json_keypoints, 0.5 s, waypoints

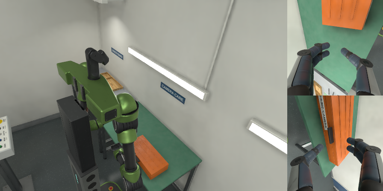R 260 -62 936, 78 -6 -62, 62 -5 78, 60, tips 0 -39 145, 12 38 147, -12 38 146. L 390 177 991, 52 -4 -86, -85 7 -52, 28, tips 0 23 146, 12 -22 147, -12 -22 146. Base. Camera -329 -810 2225, 55 61 -56, 77 -63 7
{"right": {"points": [166.7, -55.0, 1010.7, 235.7, -60.1, 904.8, 285.2, -64.0, 967.4], "thumb": [0.0, -39.3, 145.2], "index": [11.5, 37.6, 146.6], "middle": [-11.5, 37.8, 146.4]}, "left": {"points": [328.2, 181.2, 1093.9, 369.6, 178.5, 978.8, 410.5, 175.1, 1003.5], "thumb": [0.0, 23.3, 145.5], "index": [11.5, -21.8, 146.7], "middle": [-11.5, -21.8, 146.5]}, "base": [0.0, 0.0, 0.000]}

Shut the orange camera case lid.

{"done": true}
